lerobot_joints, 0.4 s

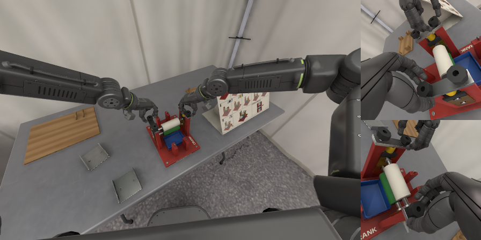R joints 112 40 -121 109 96 -33 7, 507 -76 929, 0 -1 -100, 54 84 -1, 32, tips 13 17 105, 21 62 106, 5 61 105, -9 34 56, -18 33 50. L joints 129 33 -144 115 92 -16 27, 492 91 929, 0 1 -100, -64 77 1, 31, tips 13 -18 105, 20 -61 106, 6 -61 105, -8 -33 54, -18 -33 49. Torso joints 667. Base. Camera 130 -8 1333, 64 -6 -77, -9 -100 0
{"right_j1.pos": 111.6, "right_j2.pos": 40.5, "right_j3.pos": -121.1, "right_j4.pos": 108.6, "right_j5.pos": 95.8, "right_j6.pos": -33.3, "right_j7.pos": 7.4, "right_grip.pos": 40, "right_thumb_x.pos": 12.6, "right_thumb_y.pos": 17.0, "right_thumb_z.pos": 104.6, "right_index_x.pos": 20.5, "right_index_y.pos": 61.5, "right_index_z.pos": 105.6, "right_middle_x.pos": 5.4, "right_middle_y.pos": 61.4, "right_middle_z.pos": 105.5, "right_ring_x.pos": -8.8, "right_ring_y.pos": 33.7, "right_ring_z.pos": 55.7, "right_little_x.pos": -18.4, "right_little_y.pos": 33.2, "right_little_z.pos": 49.9, "left_j1.pos": 129.3, "left_j2.pos": 32.6, "left_j3.pos": -144.4, "left_j4.pos": 115.4, "left_j5.pos": 92.0, "left_j6.pos": -16.3, "left_j7.pos": 26.5, "left_grip.pos": 38, "left_thumb_x.pos": 13.0, "left_thumb_y.pos": -17.5, "left_thumb_z.pos": 104.7, "left_index_x.pos": 20.4, "left_index_y.pos": -60.8, "left_index_z.pos": 105.7, "left_middle_x.pos": 5.6, "left_middle_y.pos": -60.6, "left_middle_z.pos": 104.9, "left_ring_x.pos": -8.0, "left_ring_y.pos": -33.0, "left_ring_z.pos": 53.9, "left_little_x.pos": -17.7, "left_little_y.pos": -32.8, "left_little_z.pos": 48.8, "t1.pos": 667.1, "forward.pos": 0.0, "left.pos": 0.0, "turn_left.pos": 0.0}

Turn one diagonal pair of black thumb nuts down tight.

{"right_j1.pos": 94.8, "right_j2.pos": 36.8, "right_j3.pos": -100.6, "right_j4.pos": 87.8, "right_j5.pos": 126.9, "right_j6.pos": -62.6, "right_j7.pos": -64.1, "right_grip.pos": 27, "right_thumb_x.pos": 12.6, "right_thumb_y.pos": 22.0, "right_thumb_z.pos": 104.5, "right_index_x.pos": 19.5, "right_index_y.pos": 55.6, "right_index_z.pos": 105.6, "right_middle_x.pos": 5.4, "right_middle_y.pos": 55.4, "right_middle_z.pos": 105.5, "right_ring_x.pos": -8.8, "right_ring_y.pos": 33.6, "right_ring_z.pos": 55.8, "right_little_x.pos": -18.2, "right_little_y.pos": 33.2, "right_little_z.pos": 50.0, "left_j1.pos": 118.3, "left_j2.pos": 32.8, "left_j3.pos": -126.0, "left_j4.pos": 122.4, "left_j5.pos": 58.3, "left_j6.pos": -60.0, "left_j7.pos": 98.0, "left_grip.pos": 26, "left_thumb_x.pos": 12.7, "left_thumb_y.pos": -22.5, "left_thumb_z.pos": 104.6, "left_index_x.pos": 20.4, "left_index_y.pos": -53.8, "left_index_z.pos": 105.7, "left_middle_x.pos": 5.6, "left_middle_y.pos": -56.6, "left_middle_z.pos": 105.9, "left_ring_x.pos": -8.0, "left_ring_y.pos": -33.8, "left_ring_z.pos": 55.3, "left_little_x.pos": -17.4, "left_little_y.pos": -32.8, "left_little_z.pos": 50.1, "t1.pos": 667.2, "forward.pos": -0.1, "left.pos": -0.1, "turn_left.pos": 0.0}
